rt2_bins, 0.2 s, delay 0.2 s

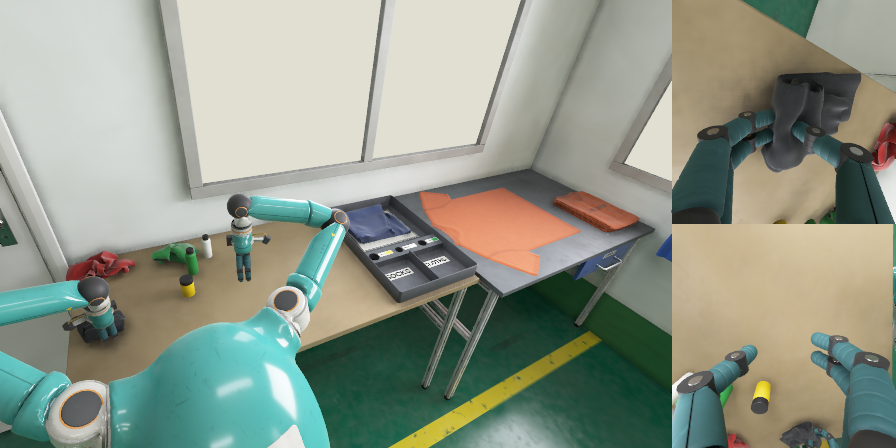R 370 -241 952, -1 0 -100, -89 46 1, 59, tips 0 -39 145, 12 37 147, -12 38 147. L 487 160 831, 37 4 -93, 92 9 37, 18, tips 0 17 142, 12 -17 145, -12 -19 145. Base. Camera -448 132 1727, 62 -56 -55, -63 -77 8

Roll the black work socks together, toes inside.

0 128 128 128 128 128 128 134 128 128 128 128 128 128 128 128 128 130 128 128 128 128 128 255 128 126 128 128 130 128 128 130 128 128 128 128
